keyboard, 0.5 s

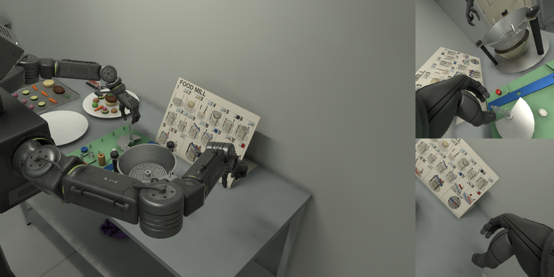R 115 851 907, 0 100 0, 59 0 81, 40, tips 13 13 104, 20 65 105, 5 66 105, -8 34 55, -18 33 50. L -273 920 1319, 0 100 0, -90 0 44, 27, tips 13 -20 105, 20 -60 106, 5 -60 105, -8 -33 56, -18 -33 50. Base. Camera 1063, 3 60 80, 100 -5 0

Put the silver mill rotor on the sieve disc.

L> a1 f16 s1
